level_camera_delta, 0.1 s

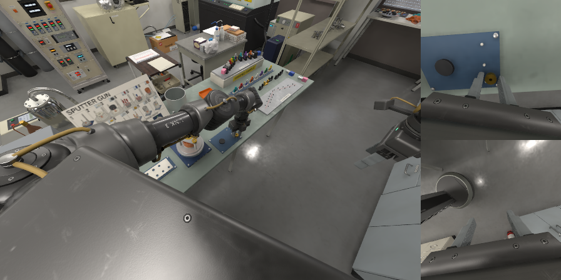R 459 367 191, 0 100 0, 80 0 60, 69. L 158 674 505, 0 100 0, 91 0 42, 31. Base. Camera 1549, 0 82 57, 100 0 0

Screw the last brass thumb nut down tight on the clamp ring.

R500500500 L500500500500500500485 B500500500
